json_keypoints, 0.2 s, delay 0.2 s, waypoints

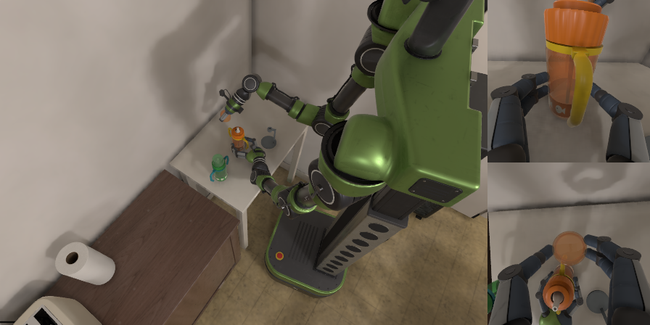R 604 -209 969, 45 -8 -89, -18 -98 0, 44, tips 0 -30 145, 12 31 146, -12 31 146. L 518 -162 850, 90 -41 -12, -42 -91 0, 55, tips 0 36 145, 12 -36 146, -12 -36 147. Camera 158 570 2048, 21 -46 -86, -92 -39 -2
{"right": {"points": [550.7, -199.5, 1076.4, 610.0, -177.8, 969.5, 598.4, -240.6, 969.4], "thumb": [0.0, -30.3, 144.7], "index": [11.5, 30.6, 146.5], "middle": [-11.5, 30.8, 146.4]}, "left": {"points": [409.5, -112.2, 864.6, 502.1, -196.0, 850.2, 533.4, -127.8, 850.2], "thumb": [0.0, 35.7, 145.1], "index": [11.5, -36.4, 146.0], "middle": [-11.5, -36.4, 146.7]}}

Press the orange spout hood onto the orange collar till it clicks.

{"right": {"points": [495.4, -160.6, 1120.5, 550.5, -138.3, 1013.3, 547.9, -188.5, 1013.3], "thumb": [0.0, -17.6, 141.6], "index": [11.5, 20.3, 144.1], "middle": [-11.5, 21.3, 144.1]}, "left": {"points": [409.5, -112.2, 864.4, 505.0, -189.6, 850.0, 530.4, -134.3, 850.0], "thumb": [0.0, 11.6, 138.6], "index": [11.5, -16.8, 142.4], "middle": [-11.5, -15.6, 142.6]}}
